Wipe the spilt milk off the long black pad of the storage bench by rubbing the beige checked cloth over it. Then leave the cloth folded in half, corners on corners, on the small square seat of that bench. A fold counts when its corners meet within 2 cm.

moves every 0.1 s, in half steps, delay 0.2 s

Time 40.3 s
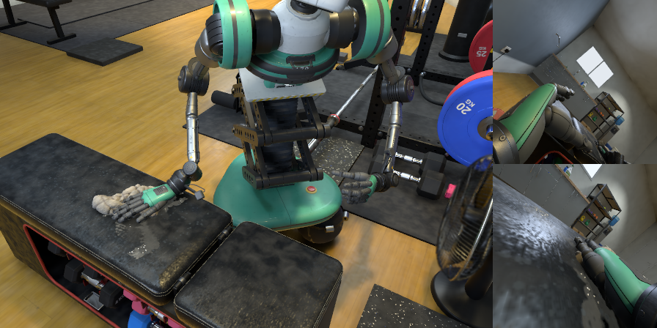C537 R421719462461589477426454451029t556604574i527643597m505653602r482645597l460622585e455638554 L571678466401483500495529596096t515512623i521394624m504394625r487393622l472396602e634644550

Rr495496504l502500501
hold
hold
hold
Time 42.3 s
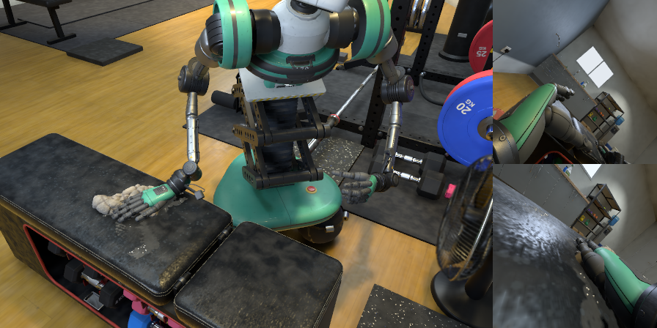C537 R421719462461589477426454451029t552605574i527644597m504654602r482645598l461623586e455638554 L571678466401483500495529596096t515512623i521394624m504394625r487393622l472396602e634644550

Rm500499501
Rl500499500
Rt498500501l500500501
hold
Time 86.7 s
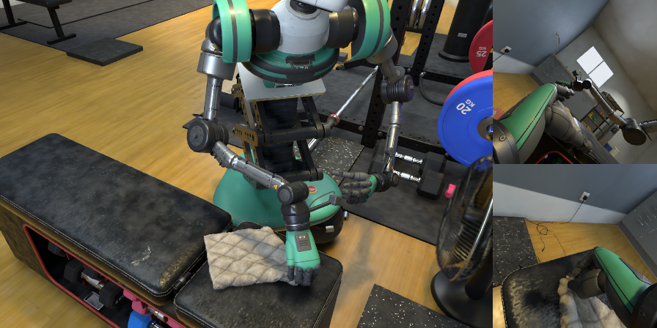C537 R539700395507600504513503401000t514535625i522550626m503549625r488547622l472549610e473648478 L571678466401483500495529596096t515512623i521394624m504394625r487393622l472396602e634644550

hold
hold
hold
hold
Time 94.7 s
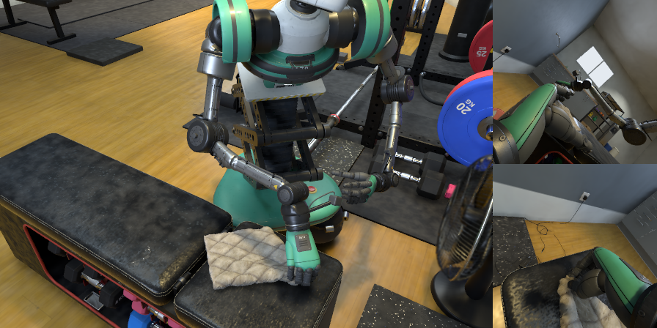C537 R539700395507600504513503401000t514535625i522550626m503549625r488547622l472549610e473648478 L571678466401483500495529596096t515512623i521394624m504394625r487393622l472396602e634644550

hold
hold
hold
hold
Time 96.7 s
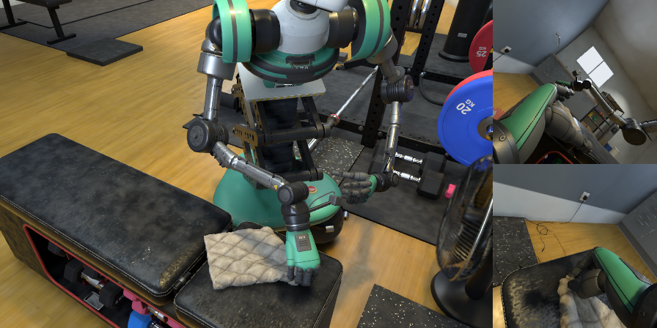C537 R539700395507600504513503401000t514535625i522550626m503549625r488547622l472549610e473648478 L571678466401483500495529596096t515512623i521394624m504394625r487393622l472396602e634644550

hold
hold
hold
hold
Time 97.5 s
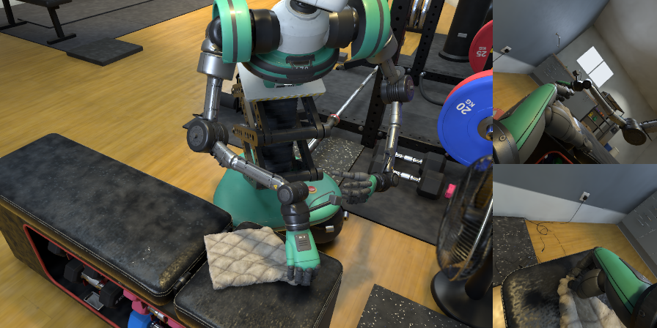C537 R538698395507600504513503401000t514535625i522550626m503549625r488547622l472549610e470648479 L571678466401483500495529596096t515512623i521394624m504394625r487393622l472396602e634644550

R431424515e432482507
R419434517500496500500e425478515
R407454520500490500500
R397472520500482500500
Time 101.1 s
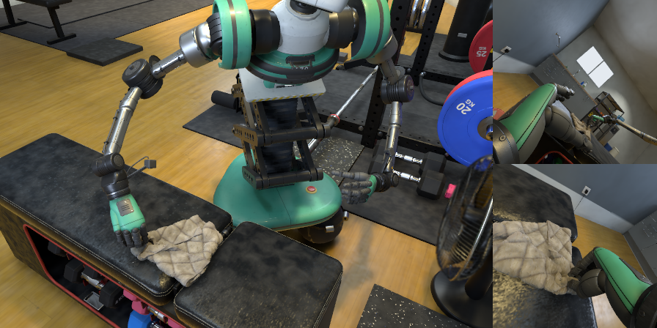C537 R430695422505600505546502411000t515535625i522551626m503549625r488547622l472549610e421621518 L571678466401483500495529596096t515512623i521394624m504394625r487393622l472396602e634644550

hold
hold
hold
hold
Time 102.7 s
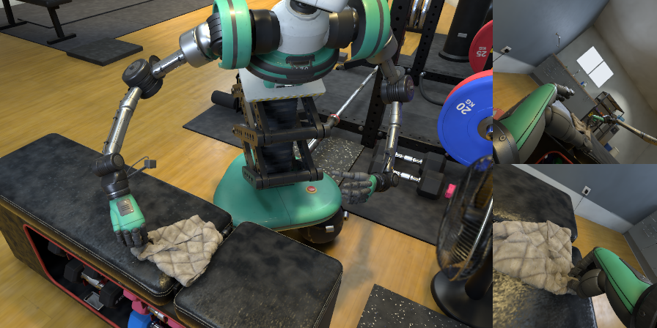C537 R430695422505600505546502411000t515535625i522551626m503549625r488547622l472549610e421621518 L571678466401483500495529596096t515512623i521394624m504394625r487393622l472396602e634644550

hold
hold
hold
hold
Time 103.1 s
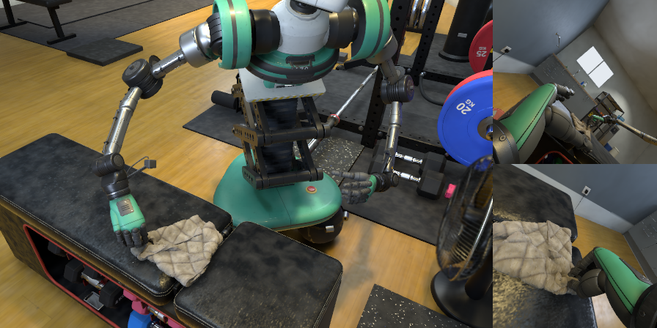C537 R430695422505600505546502411000t515535625i522551626m503549625r488547622l472549610e421621518 L571678466401483500495529596096t515512623i521394624m504394625r487393622l472396602e634644550

R504508502
R510522504
R510528504
R510526504
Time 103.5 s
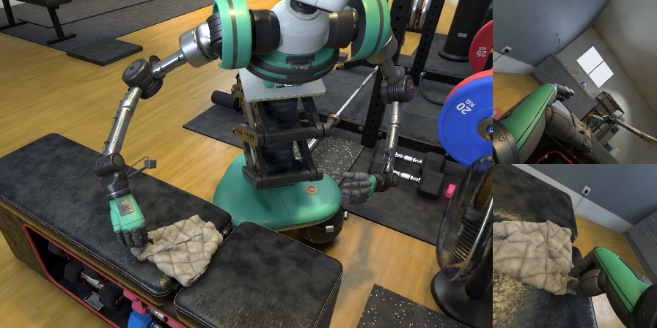C537 R430696422505600505546502411000t515535625i522551626m503549625r488547622l472549610e422622518 L571678466401483500495529596096t515512623i521394624m504394625r487393622l472396602e634644550

R506518504
R504514504
R502512504
hold
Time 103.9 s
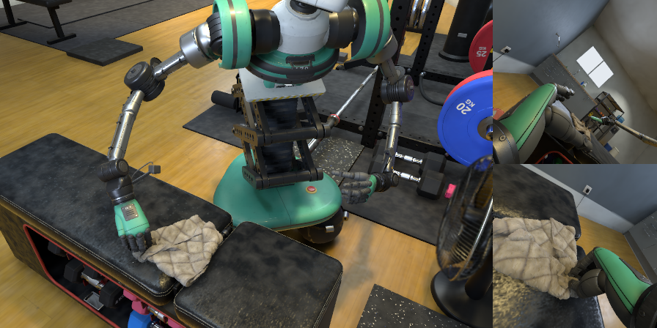C537 R431700423505600505546502411000t515535624i522551626m503549625r488546622l472549610e422623518 L571678466401483500495529596096t515512623i521394624m504394625r487393622l472396602e634644550

R512510498
R522510491
R518510497
R508508510
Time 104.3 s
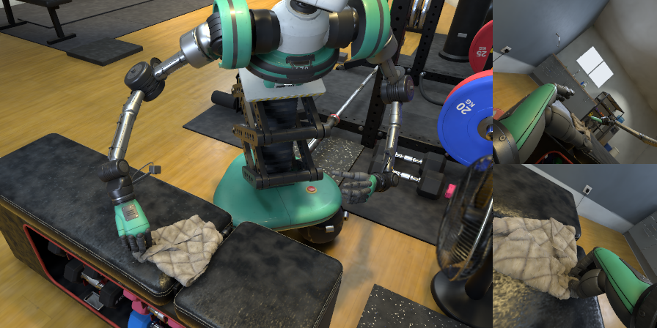C537 R433700422504600505546502411000t515535625i522551626m503548625r488546622l472549610e422623517 L571678466401483500495529596096t515512623i521394624m504394625r487393622l472396602e634644550

R495508520
R485510527
R486510511
R497510486
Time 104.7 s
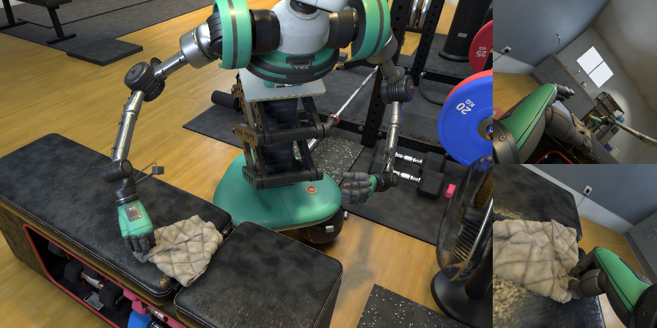C537 R433700423505600504546502411000t515535624i522551626m503549625r487547622l472549610e423623519 L571678466401483500495529596096t515512623i521394624m504394625r487393622l472396602e634644550

R503510468
R504508460 L500500498
R498508458
R488508460 L500500498
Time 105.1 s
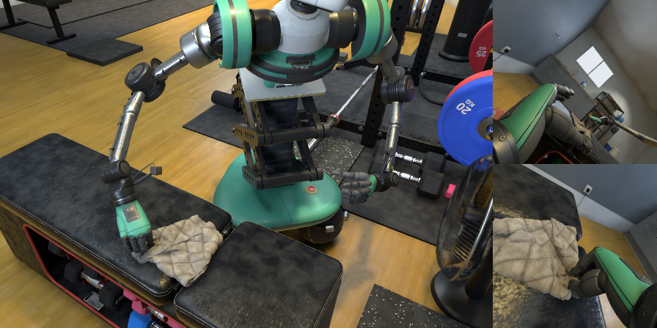C537 R433701421505600505546503411000t515535625i522551626m503548625r488546621l472549610e423624515 L571678466401483500495529596096t515512623i521394624m504394625r487393622l472396602e634644550

R477506471
R465506485
R466508501
R474508513
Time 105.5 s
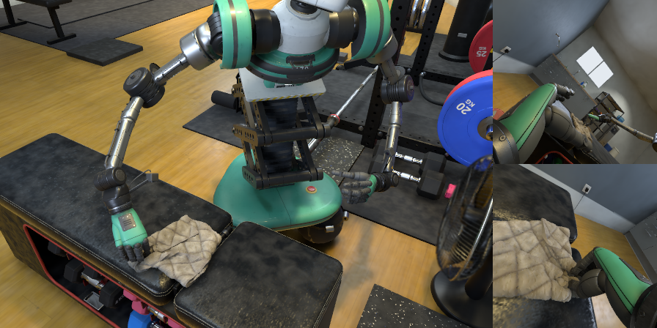C537 R430701414505600505547502412000t515535625i522551626m503548625r488546622l472549610e424625509 L571678466401483500495529596096t515512623i521394624m504394625r487393622l472396602e634644550

R493510522 L500500500
R511512530 L500500500
R521512533
R527510531
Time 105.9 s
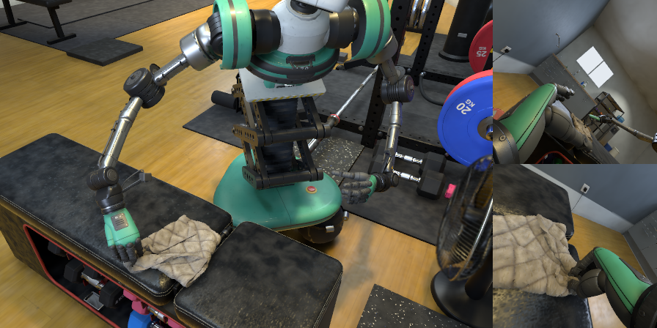C537 R427701416505600504546502411000t515536624i522551626m503549625r487547622l472549610e423625512 L571678466401483500495529596096t515512623i521394624m504394625r487393622l472396602e634644550

R521510521
L500498500
hold
R504508508
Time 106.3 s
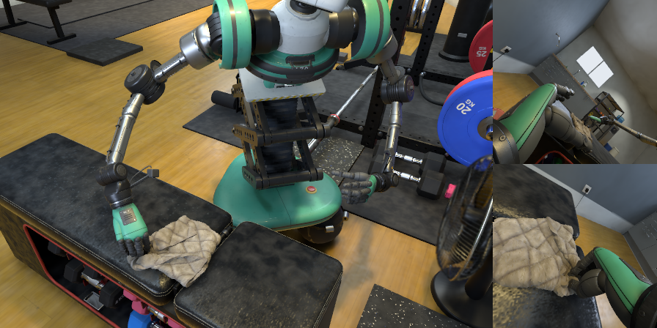C537 R431701420504600504546502411000t515535624i522551626m503549625r487547622l472549610e423624516 L571678466401483500495529596096t515512623i521394624m504394625r487393622l472396602e634644550

hold
hold
hold
R504486502
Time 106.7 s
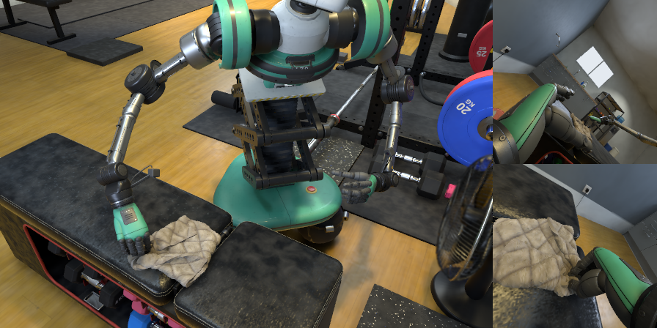C537 R431701420504600504546502411000t515535624i522551626m503549625r487547622l472549610e423624516 L571678466401483500495529596096t515512623i521394624m504394625r487393622l472396602e634644550

R510470506
R518446501 L500500500
R530430499
R552432488500504500500
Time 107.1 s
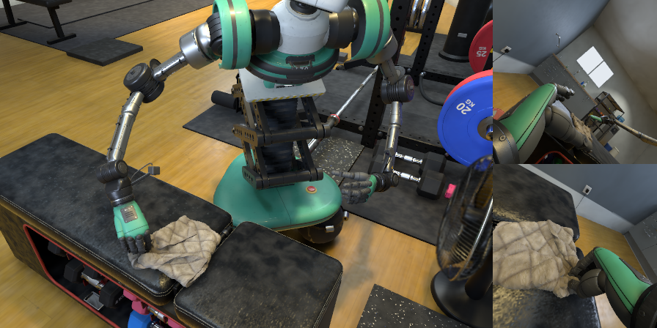C537 R433697421505600505546502411000t515535624i522551626m503549625r488547622l472549610e421622518 L571678466401483500495529596096t515512623i521394624m504394625r487393622l472396602e634644550

R573446481502508500500
R589458476502510498500
R597464476502512498500
R599464474502512498500
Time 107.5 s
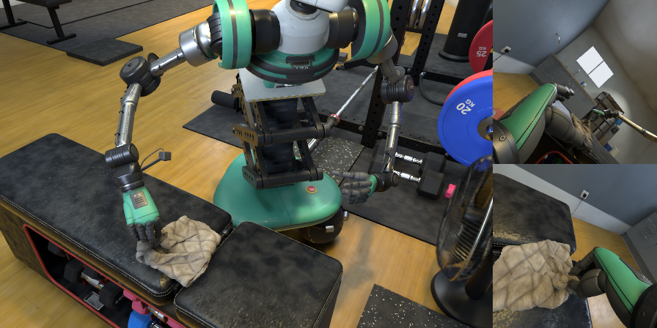C537 R445684417505600505543503410000t515535624i522551626m503549625r488547622l472549610e419618516 L571678466401483500495529596096t515512623i521394624m504394625r487393622l472396602e634644550

R597464474500512500500
R595466476500510500500
R587470479500510498500
R567476481502508498500
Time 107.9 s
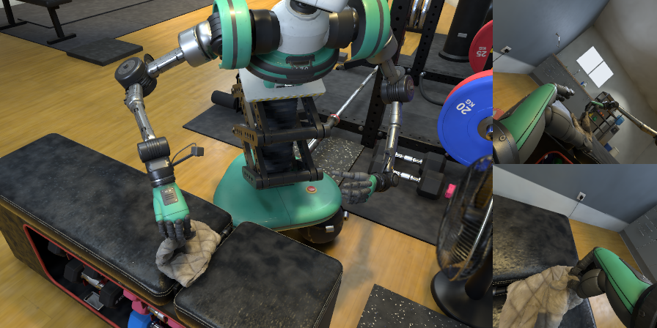C537 R465677412505600505535503406000t515535624i522551626m503549625r488547622l472549610e419617506 L571678466401483500495529596096t515512623i521394624m504394625r487393622l472396602e634644550

R546484488500506498500
R524492495
hold
hold
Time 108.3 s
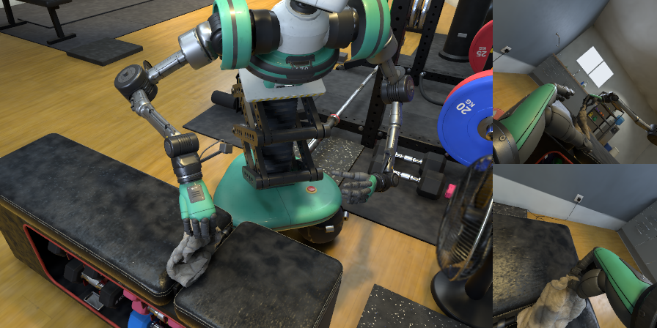C537 R478672408506600505530503405000t514536624i522551626m503549625r488547622l472549610e421619499 L571678466401483500495529596096t515512623i521394624m504394625r487393622l472396602e634644550

hold
hold
hold
hold
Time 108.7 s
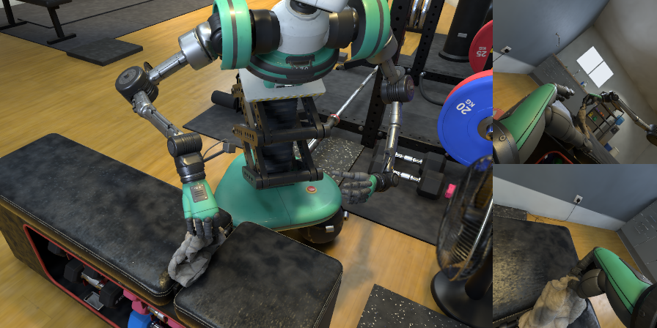C537 R479672408507600505530503405000t514536624i522551626m503549625r488547622l472549610e421619499 L571678466401483500495529596096t515512623i521394624m504394625r487393622l472396602e634644550

R500498500
R504500500
R520502497502502500500
R540508494502504500500
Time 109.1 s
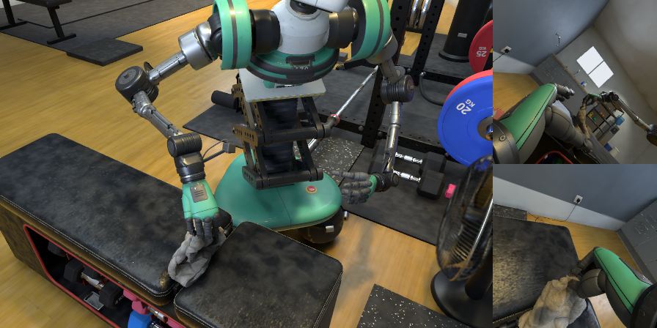C537 R479672408507600505530503405000t514536624i522551626m503549625r488547622l472549610e422619499 L571678466401483500495529596096t515512623i521394624m504394625r487393622l472396602e634644550

R564512489500508500500
R584514489498508500500
R596514486498508502500
R598516486500510502500
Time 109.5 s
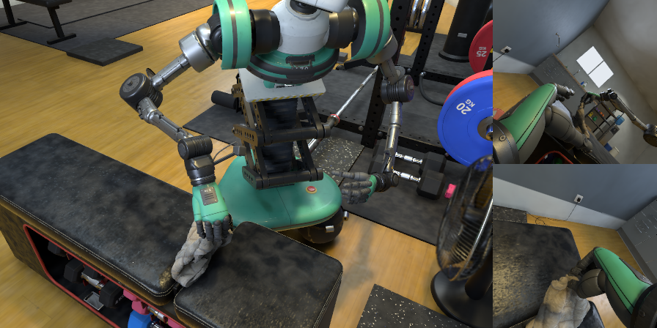C537 R489675407507600506527504404000t514536624i522551626m503549625r488547622l472549610e429628494 L571678466401483500495529596096t515512623i521394624m504394625r487393622l472396602e634644550

R600516486500510500500
R596518486498510500500
R588522487498508500500
R575528485500508500500
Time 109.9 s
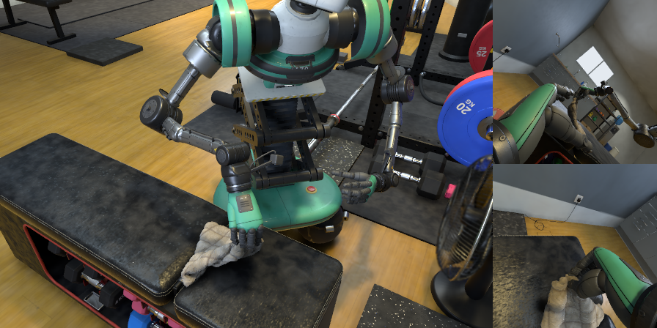C537 R510678404506600505520504402000t514536624i522551626m503549625r488547622l472549610e445640485 L571678466401483500495529596096t515512623i521394624m504394625r487393622l472396602e634644550

R563534483
R553538482
R545542482498502498500
R543546482498504498500
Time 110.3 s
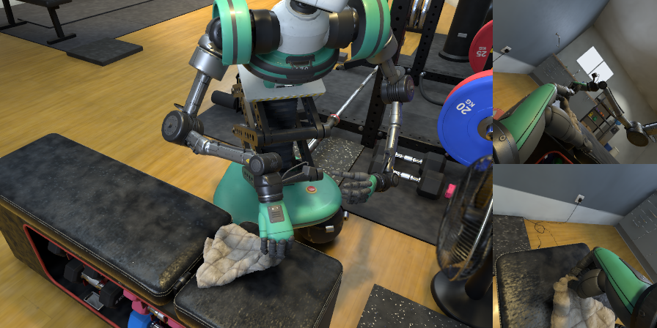C537 R526686400506600505516504401000t514536624i522551626m503549626r488547622l472549610e458645481 L571678466401483500495529596096t515512623i521394624m504394625r487393622l472396602e634644550

R543546480500504500500
R539544480
R533538485498502500500
R526530489
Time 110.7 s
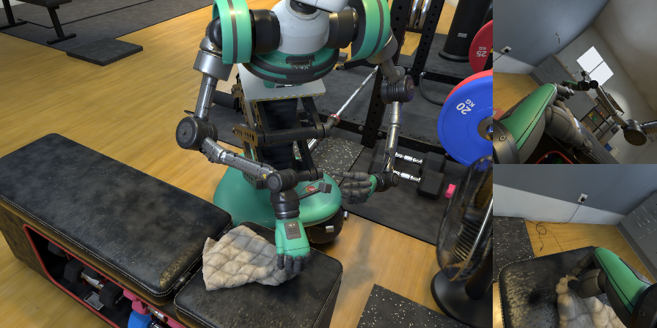C537 R535694396506600505514504401000t514536624i522551626m503549626r488547622l472549610e469647478 L571678466401483500495529596096t515512623i521394624m504394625r487393622l472396602e634644550

R514514493
R504504498
hold
hold
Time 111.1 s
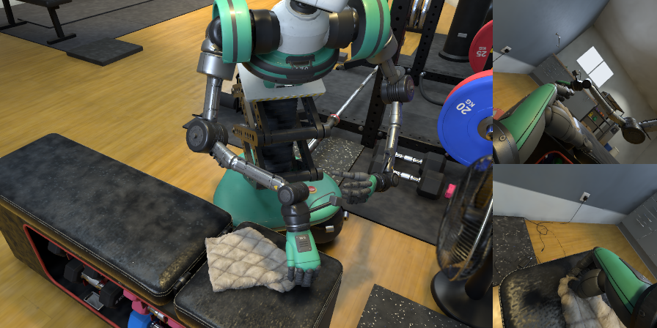C537 R539700394506600504514503401000t514536624i522551626m503549626r488547622l472549610e472648477 L571678466401483500495529596096t515512623i521394624m504394625r487393622l472396602e634644550

hold
Rt507543476i496474486m502487493r500501500l500501500
Rt505529486i498486493m502497496r499508501l499506501
Rt502503497i499508500m500512499r499521502l498519501
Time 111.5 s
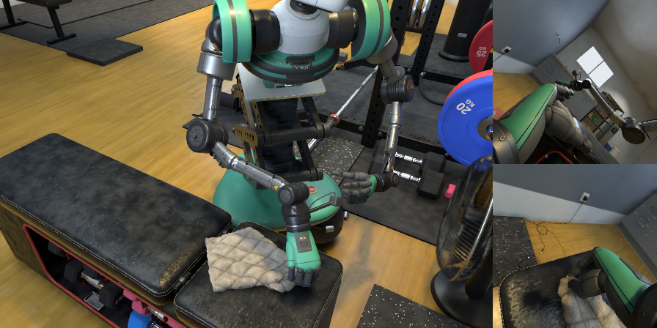C537 R539700394506600504514503401000t514536624i522551626m503549626r488547622l472549610e472648477 L571678466401483500495529596096t515512623i521394624m504394625r487393622l472396602e634644550

Rt500485500i499521500m499522500r500524501l500527500
Rt499481501i496524500m499520500r500522500l501521499
Rt500479501i497520498m500516500r501511498l502510499
Rt500492500i498508499m500506500l501504499
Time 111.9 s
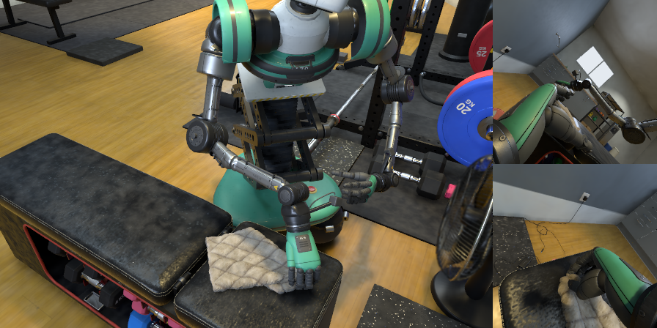C537 R539700394506600504513503401027t515526624i522568626m504569626r487571623l471573610e472648477 L571678466401483500495529596096t515512623i521394624m504394625r487393622l472396602e634644550

Rt500499500i499501500
R500494500i500498501
R500478502
R496458500t500499500i500501500m500501500r500502500l500501500
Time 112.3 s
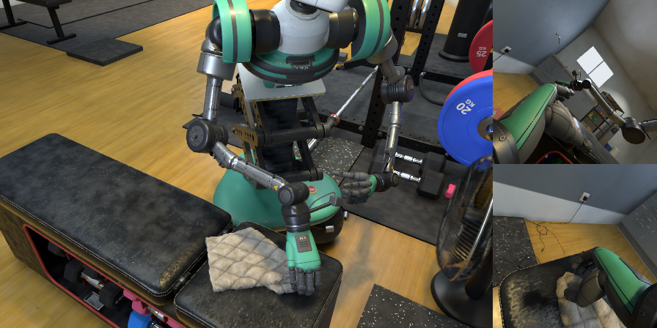C537 R539700394506600504513503401042t515518624i521576625m504575625r488575621l472577609e472648477 L571678466401483500495529596096t515512623i521394624m504394625r487393622l472396602e634644550

R484446499i500501500
R464444497t500497500i500503500m500503500r500503500l500503500e464486493
R432454497t500496500i500504500m500505500r500504500l500505500
R406466496500498498500t500497500i500502500m500503500r500502500l500503500
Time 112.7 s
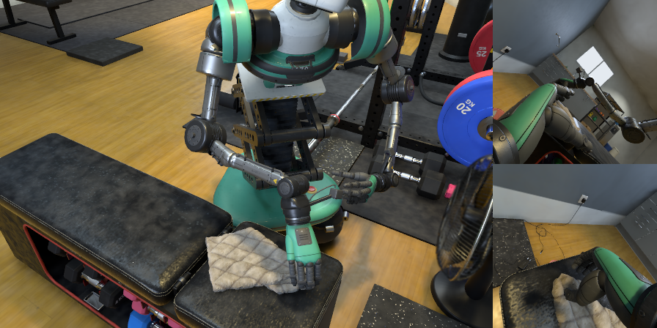C537 R535690394506600503513503401044t515518624i521576626m504576626r488577621l472578609e468646476 L571678466401483500495529596096t515512623i521394624m504394625r487393622l472396602e634644550

R394484498502496500500t500497500i500503500m500503500r500503500l500503500
R394496498
R394504498500498500500
R394508498
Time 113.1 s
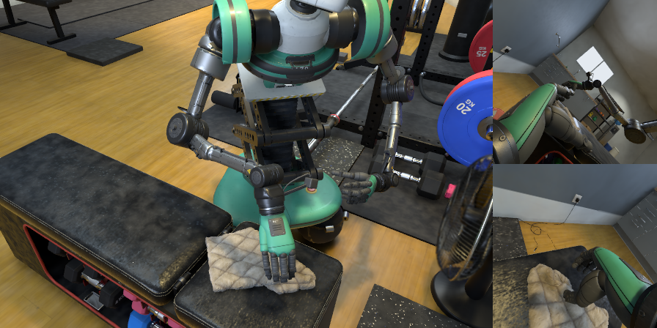C537 R514685393506600504515503401051t515514624i521580626m504580626r487580621l472583609e453642481 L571678466401483500495529596096t515512623i521394624m504394625r487393622l472396602e634644550

R396508500500498500500
R404510500
R426508501500498500500
R450504500
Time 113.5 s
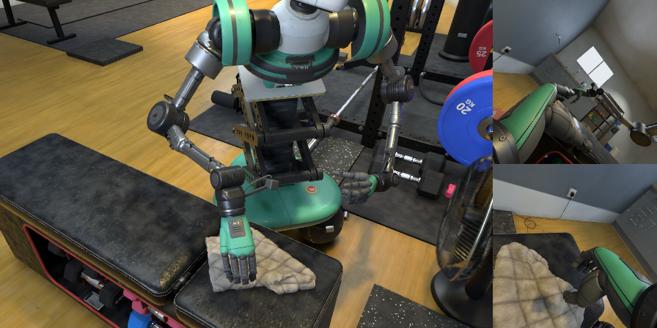C537 R495687393507600504516503401052t515514624i521580626m504581626r487581621l472583609e440636487 L571678466401483500495529596096t515512623i521394624m504394625r487393622l472396602e634644550

R474502499
R492500500
hold
hold
